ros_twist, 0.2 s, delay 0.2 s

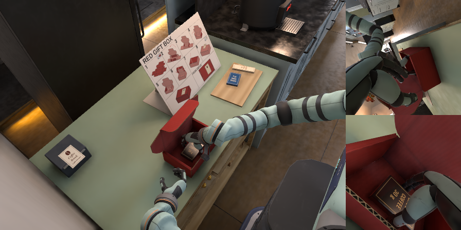R 518 1 17, -1 0 -100, 100 -1 -1, 67, tips 13 0 104, 18 78 105, 4 80 105. L 490 178 113, 79 -38 -48, 44 90 1, 35, tips 12 -16 104, 18 -63 105, 3 -63 106. Base. Camera 237 406 853, 42 -47 -78, -80 -60 -7

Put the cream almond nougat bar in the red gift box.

right_twist: {linear: {x: -0.050, y: -0.098, z: 0.162}, angular: {x: 0.00, y: 0.00, z: 0.00}}
right_gripper: {position: 0.066}
right_thumb: {thumb_x: 0.000, thumb_y: 0.000, thumb_z: 0.000}
right_index: {index_x: 0.000, index_y: 0.000, index_z: 0.000}
right_middle: {middle_x: 0.001, middle_y: -0.006, middle_z: -0.001}
left_twist: {linear: {x: 0.000, y: 0.000, z: 0.000}, angular: {x: 0.00, y: 0.00, z: 0.00}}
left_gripper: {position: 0.035}
left_thumb: {thumb_x: 0.000, thumb_y: 0.000, thumb_z: 0.000}
left_index: {index_x: 0.000, index_y: 0.000, index_z: 0.000}
left_middle: {middle_x: 0.000, middle_y: 0.000, middle_z: 0.000}
cmd_vel: {linear: {x: 0.000, y: 0.000}, angular: {z: 0.00}}
